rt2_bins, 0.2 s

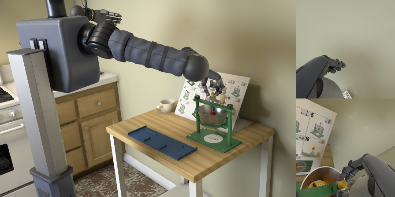R 521 -419 245, 2 -4 -100, 60 -80 4, 24, tips 15 27 124, 24 66 126, 6 66 126, -10 42 57, -22 41 52. L 516 115 610, 59 -79 -19, -77 -62 16, 96, tips 15 12 123, 21 -106 124, 4 -106 125, -13 -107 122, -28 -104 102. Base. Camera -670 -989 693, 74 59 -33, 60 -80 -8

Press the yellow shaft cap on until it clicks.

0 128 128 128 128 128 128 184 128 129 128 128 128 128 128 128 128 128 129 130 127 129 129 128 128 128 128 128 128 0 128 128 128 128 128 128 128 128 128 128 128 128 128 128 128 128 128 128
